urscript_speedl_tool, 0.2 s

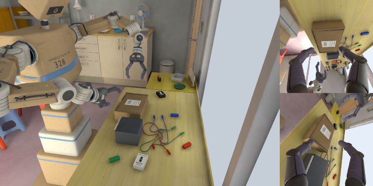R -134 460 799, 43 51 74, 66 -74 13, 69, tips 0 -44 146, 0 43 147. L -28 452 1044, -9 87 -49, 97 -4 -23, 69, tips 0 43 146, 0 -42 147. Base. Camera 633, 0 48 88, 100 0 0

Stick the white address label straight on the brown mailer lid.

halt
